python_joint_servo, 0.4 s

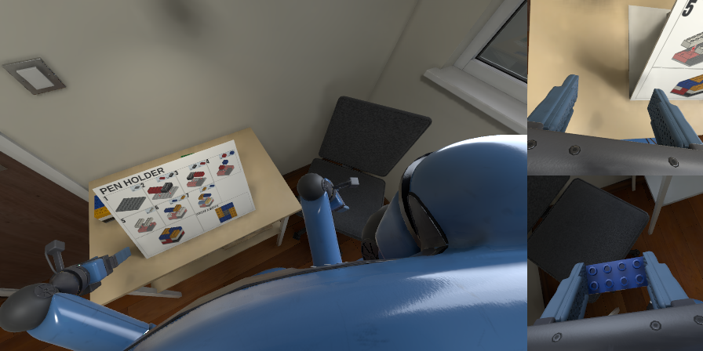R joints 8 -17 140 136 112 65, 283 -388 111, -4 -64 -76, -100 7 0, 62. L joints 43 -12 141 27 -106 146, 371 352 121, 54 -10 -84, -9 -99 6, 80. Torso joints 596. Base. Camera 95 -26 748, 50 -20 -84, -37 -93 0
right.servo_j([0.134, -0.303, 2.440, 2.375, 1.955, 1.138])
right.gripper.move(0.062)
left.servo_j([0.749, -0.202, 2.453, 0.474, -1.848, 2.553])
left.gripper.move(0.080)
torso.move(0.596)
base.move(0.000, 0.000, 0.000)

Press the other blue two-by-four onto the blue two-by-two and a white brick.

right.servo_j([0.127, -0.306, 2.445, 2.370, 1.958, 1.141])
right.gripper.move(0.053)
left.servo_j([0.757, -0.202, 2.452, 0.480, -1.849, 2.547])
base.move(-0.005, 0.011, 0.002)
